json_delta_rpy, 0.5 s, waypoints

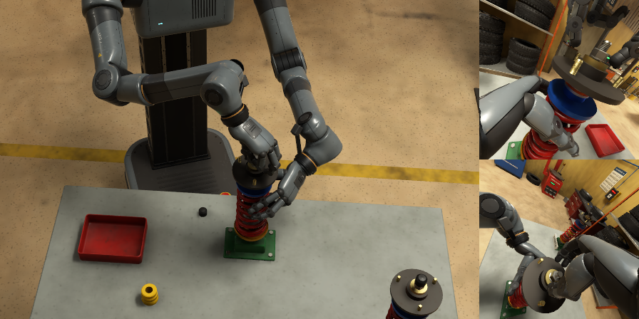R 666 47 366, -1 0 -100, 77 63 0, 44, tips 17 17 123, 26 77 124, 6 77 125, -13 40 66. L 663 43 232, -23 -85 -47, -96 27 -1, 96, tips 17 13 122, 29 -106 123, 6 -107 125, -13 -40 67. Base. Camera 1735 -347 1725, -61 20 -77, 27 96 3

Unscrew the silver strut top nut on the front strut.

{"right": {"position": {"x": -4.7, "y": -5.9, "z": 0.7}, "rotation": {"roll": -0.3, "pitch": 0.0, "yaw": -18.2}, "grip": 0.34, "thumb": {"thumb_x": 0.0, "thumb_y": 6.5, "thumb_z": 0.0}, "index": {"index_x": -0.3, "index_y": -4.1, "index_z": 0.0}, "middle": {"middle_x": 0.0, "middle_y": -5.0, "middle_z": 0.0}, "ring": {"ring_x": -0.1, "ring_y": 0.0, "ring_z": 0.1}}, "left": {"position": {"x": -0.1, "y": -0.2, "z": 0.0}, "thumb": {"thumb_x": 0.0, "thumb_y": -0.3, "thumb_z": 0.1}, "ring": {"ring_x": 0.0, "ring_y": 1.0, "ring_z": -1.0}}}
